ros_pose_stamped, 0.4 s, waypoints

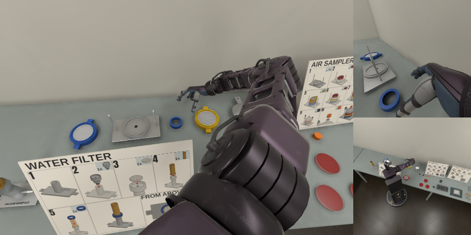R 375 -482 928, 12 68 -73, 98 -18 0, 78, tips 12 -6 105, 20 84 106, 5 84 105, -8 34 55, -18 34 49. Base. Head -52 53. Camera 96 -63 1492, 38 -47 -80, -78 -62 0
pose: {position: {x: 0.3751, y: -0.4822, z: 0.9284}, orientation: {x: -0.713, y: -0.596, z: -0.283, w: 0.237}}
gripper: {position: 0.0775}
thumb: {thumb_x: 0.0122, thumb_y: -0.0060, thumb_z: 0.1045}
index: {index_x: 0.0198, index_y: 0.0840, index_z: 0.1057}
middle: {middle_x: 0.0053, middle_y: 0.0842, middle_z: 0.1051}
ring: {ring_x: -0.0085, ring_y: 0.0337, ring_z: 0.0554}
little: {little_x: -0.0185, little_y: 0.0336, little_z: 0.0491}
base: {forward: 0.0000, left: 0.0000, turn_left: 0.000}
head: {pan: -0.901, tilt: 0.920}

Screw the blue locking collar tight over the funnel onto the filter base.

pose: {position: {x: 0.3787, y: -0.4157, z: 0.8654}, orientation: {x: -0.716, y: -0.593, z: -0.284, w: 0.236}}
gripper: {position: 0.0774}
thumb: {thumb_x: 0.0122, thumb_y: -0.0061, thumb_z: 0.1046}
index: {index_x: 0.0196, index_y: 0.0836, index_z: 0.1054}
middle: {middle_x: 0.0052, middle_y: 0.0844, middle_z: 0.1051}
ring: {ring_x: -0.0085, ring_y: 0.0337, ring_z: 0.0559}
little: {little_x: -0.0182, little_y: 0.0339, little_z: 0.0486}
base: {forward: 0.0001, left: 0.0001, turn_left: 0.000}
